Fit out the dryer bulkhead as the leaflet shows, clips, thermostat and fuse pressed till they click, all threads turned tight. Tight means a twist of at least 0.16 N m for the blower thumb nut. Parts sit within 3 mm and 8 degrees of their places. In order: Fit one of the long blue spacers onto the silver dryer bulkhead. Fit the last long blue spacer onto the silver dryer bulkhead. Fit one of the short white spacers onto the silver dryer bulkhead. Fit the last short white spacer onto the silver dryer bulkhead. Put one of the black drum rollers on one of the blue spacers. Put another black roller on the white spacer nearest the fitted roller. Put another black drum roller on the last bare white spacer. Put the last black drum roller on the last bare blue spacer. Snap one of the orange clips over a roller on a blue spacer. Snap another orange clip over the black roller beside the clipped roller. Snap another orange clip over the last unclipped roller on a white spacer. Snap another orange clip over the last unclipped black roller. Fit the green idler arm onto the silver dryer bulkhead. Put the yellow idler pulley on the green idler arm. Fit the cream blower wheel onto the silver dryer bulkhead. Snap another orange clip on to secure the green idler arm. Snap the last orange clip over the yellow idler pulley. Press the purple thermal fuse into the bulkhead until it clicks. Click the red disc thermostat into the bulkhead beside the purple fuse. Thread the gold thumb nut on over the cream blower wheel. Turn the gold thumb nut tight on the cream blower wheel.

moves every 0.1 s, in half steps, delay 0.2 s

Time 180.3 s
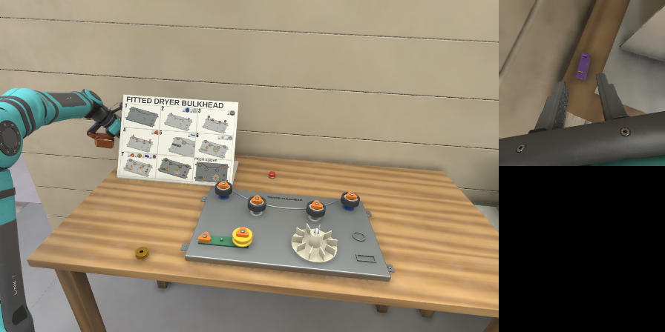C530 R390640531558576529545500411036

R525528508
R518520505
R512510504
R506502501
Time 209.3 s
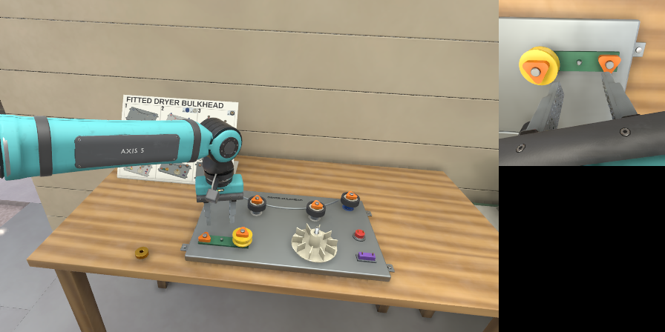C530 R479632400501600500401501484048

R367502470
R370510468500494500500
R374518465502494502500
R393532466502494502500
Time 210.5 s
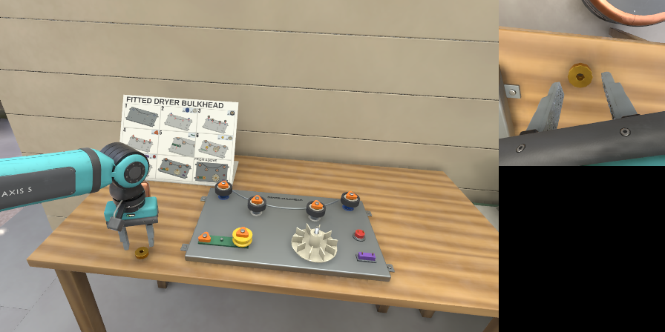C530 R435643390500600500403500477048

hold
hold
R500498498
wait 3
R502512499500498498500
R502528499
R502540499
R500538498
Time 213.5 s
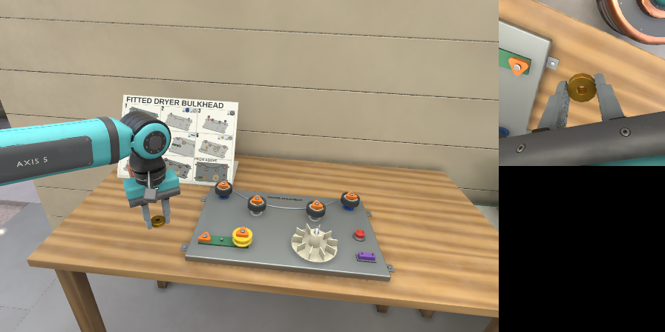C530 R454624391500600501416500446032

R630496506498462499500
R630498506500464497500
R630498507500464497500
R630498506500464497500
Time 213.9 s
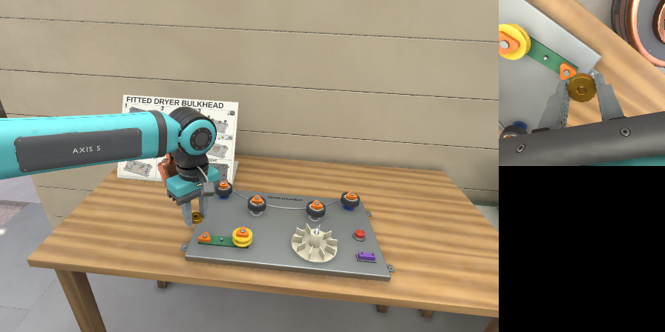C530 R477623392499600500431500428032

R629498505499462498500
R628498506499464498500
R628498508499464498500
R628496508500464500500
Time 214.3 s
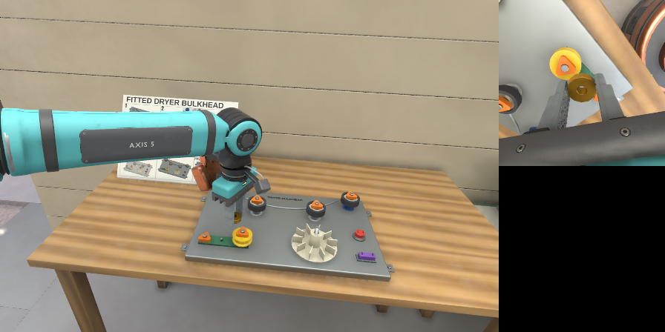C530 R501623393500600500449500414032

R628496508500464500500
R626498507499464498500
R625500508499464498500
R618500506499466498500
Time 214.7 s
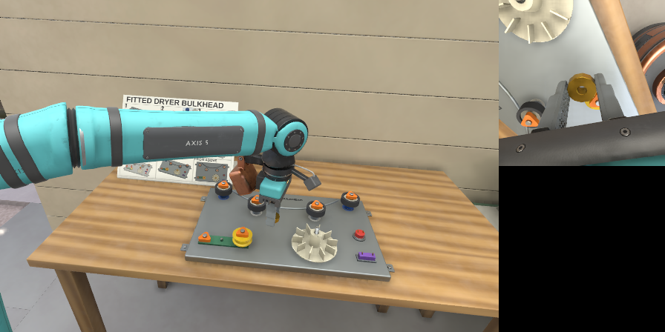C530 R527623395499600500472500404032

R607502505499470498500
R582506504502476498500
R555510504502484498500
R528508501
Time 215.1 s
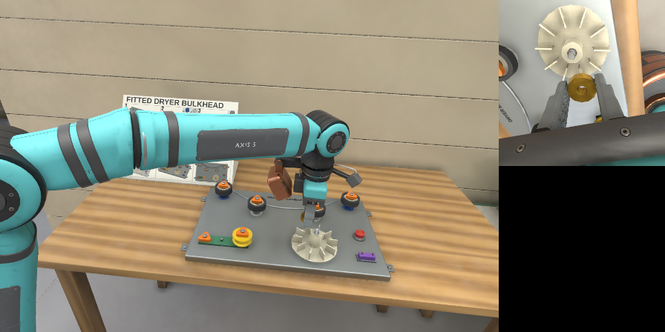C530 R544624396500600500488500401032

R510504501
hold
hold
hold
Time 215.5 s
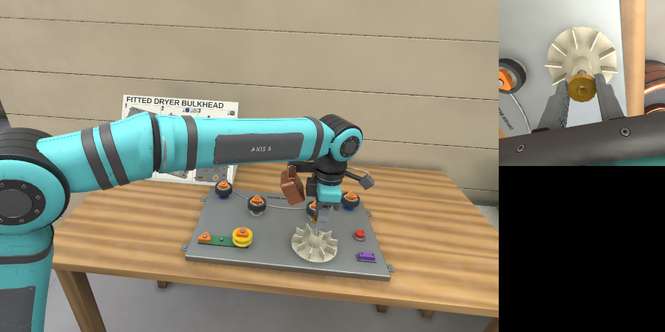C530 R548626396500600500492501400032

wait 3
R496494500
hold
hold
R496502500500498500500
R496510500498502500500
R496514500498514500500
R498512498500530500500
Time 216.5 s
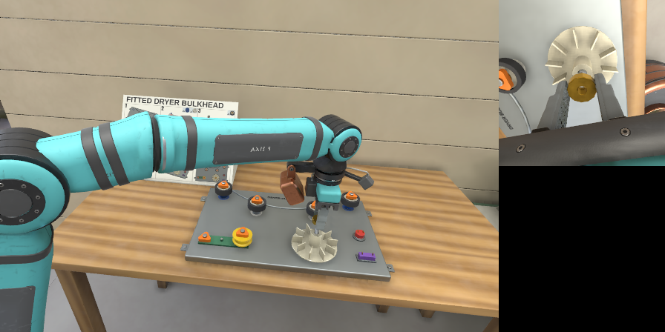C530 R547627397500600500491500400032

R498510498500542500500
R498510498502542500500
R496512501500530500500
R498514499
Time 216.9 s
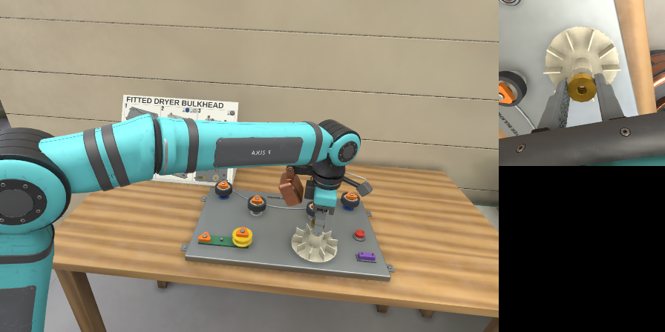C530 R547630396500600500471500404031

R497510499
hold
hold
R498498501500544500500
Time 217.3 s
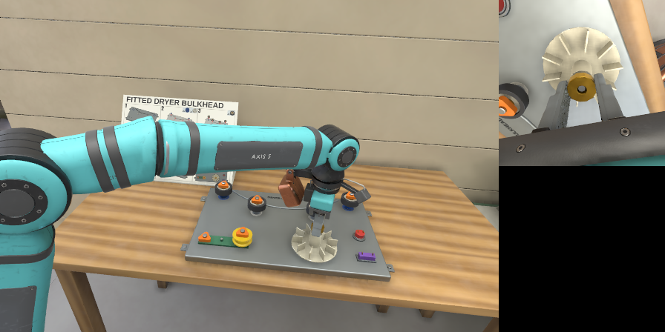C530 R547632396500600500465500406031

R498496501500590500500
R498496501502624499500
R498496501502630499500
R499496501500632500500
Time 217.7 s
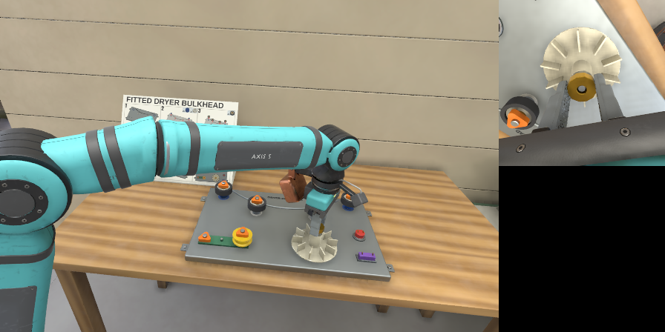C530 R547632396500600500429500429031

R497496501500632500500
R497496501501632498500
R498496500500632498500
R498496500500632500500
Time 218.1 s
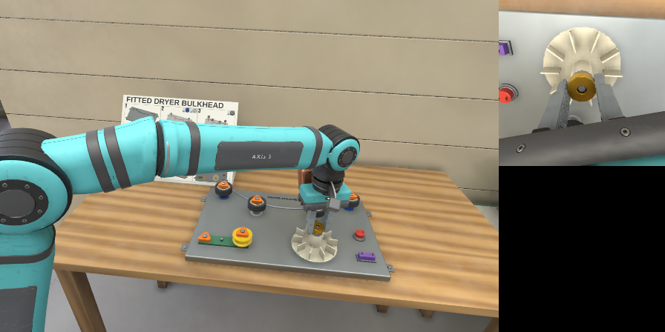C530 R547632396500600500400500502031

R498496500500632500500
R498496501500632500500
R497496500500632500500
R499496499500632500500
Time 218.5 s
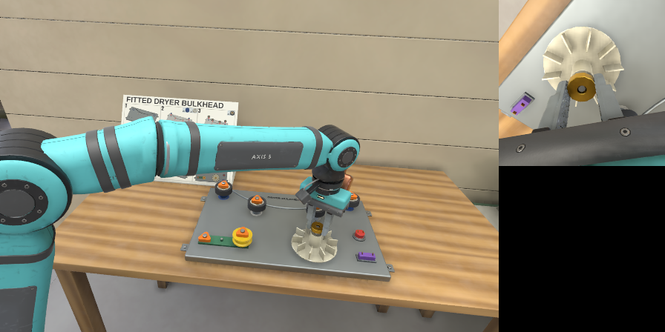C530 R547632396500600500433500574031

R498496499500632500500
R498496499500632500500
R498496500500632500500
R498496500500632500500
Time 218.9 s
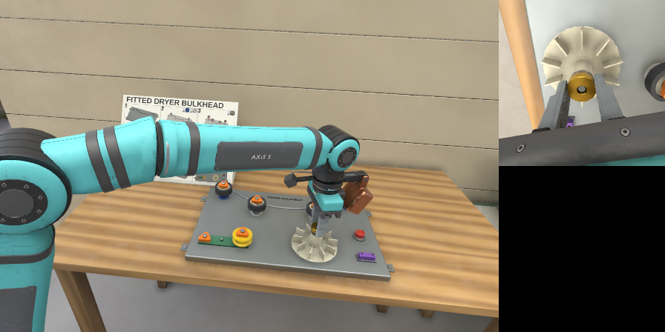C530 R547632396500600500508500600031

R498496499500632500500
R497496499500630500500
R497496500500630500500
R497496500500632500500
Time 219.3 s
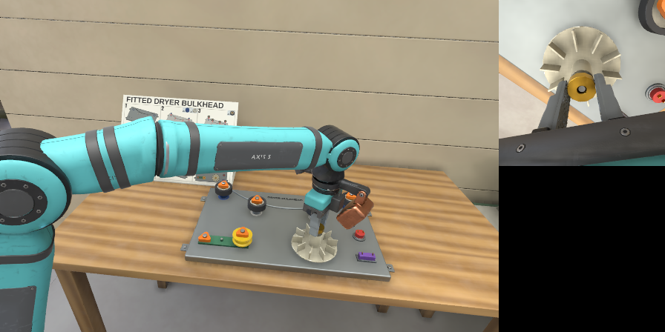C530 R547632396500600500578500563031

R497496501500632500500
R496496499500632500500
R496496500500632500500
R496496501500632500500
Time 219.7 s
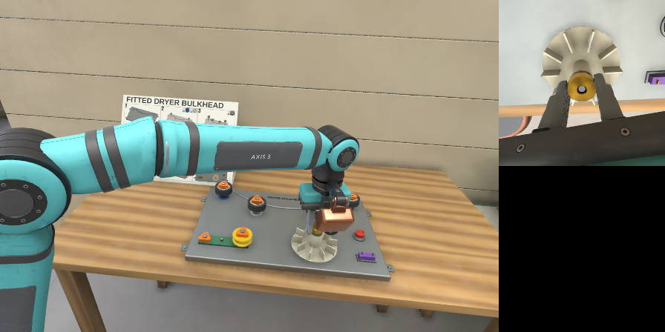C530 R547632396500600500599500487031

R497496499500624500500
R497496499500586500500
R497496500500544500500
hold
